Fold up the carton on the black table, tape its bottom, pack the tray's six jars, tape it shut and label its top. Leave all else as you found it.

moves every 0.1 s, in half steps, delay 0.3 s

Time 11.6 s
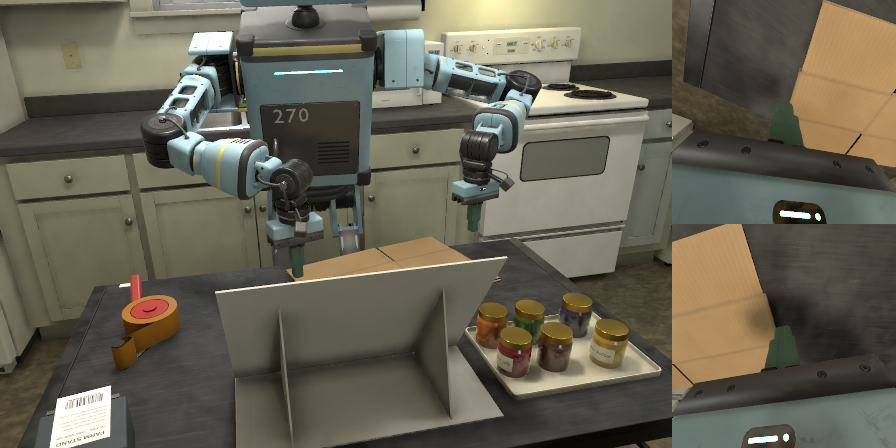C522 R479633499500600500411500455000e408561528 L585633552500600501411500455000e627555613

R501542502 L500544500
R500530500 L499532498
R500522500 L500522500
R500522500
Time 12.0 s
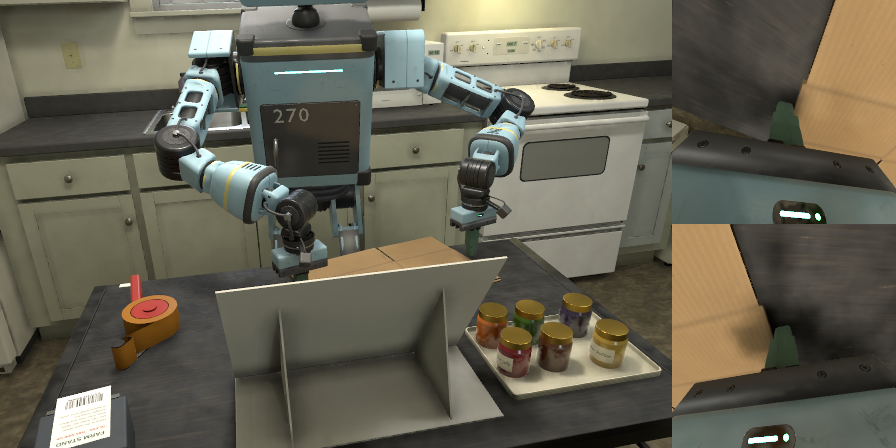C522 R480648499500600500410500456000e413568530 L585648551500600500411500455000e623568613

hold
hold
R500516500 L497518500
R500512500 L497512500
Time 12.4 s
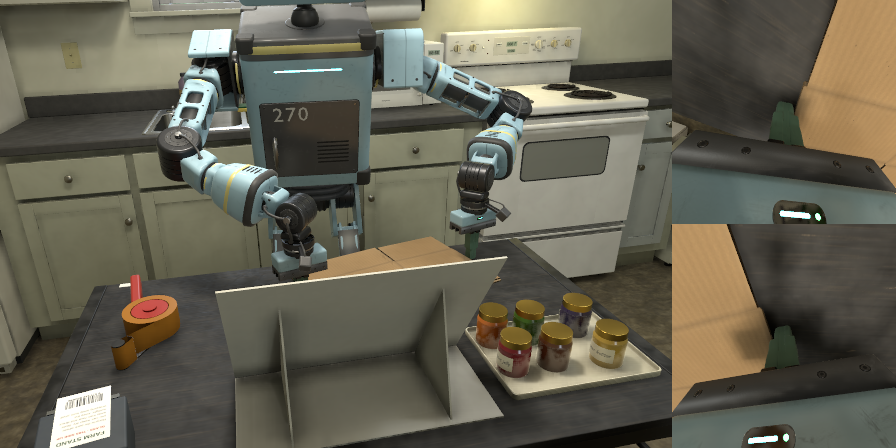C522 R480649499500600500410500456000e414570531 L585649551500600500411500455000e622569613

R503508500 L496506498
R504504502 L496502498
R507502502 L495500496
R512500506 L492500496
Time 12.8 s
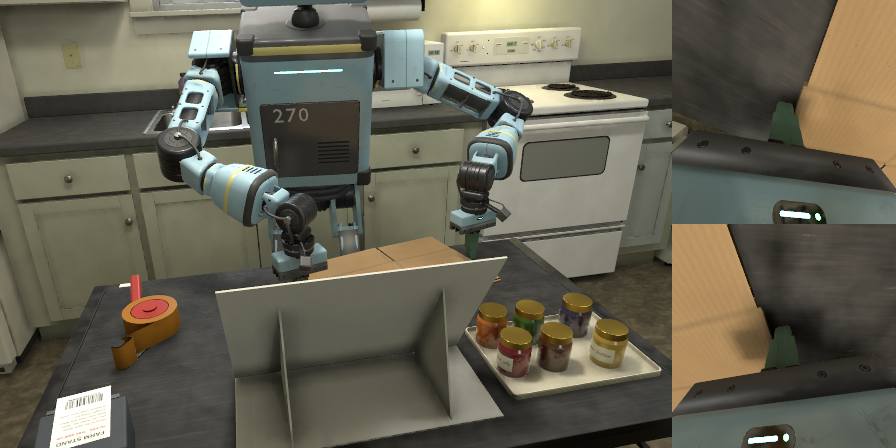C522 R480649499500600500410500456000e414570531 L585649551500600500411500455000e622569613

R518500507 L492500496
R515500507
L496500498
R505500504
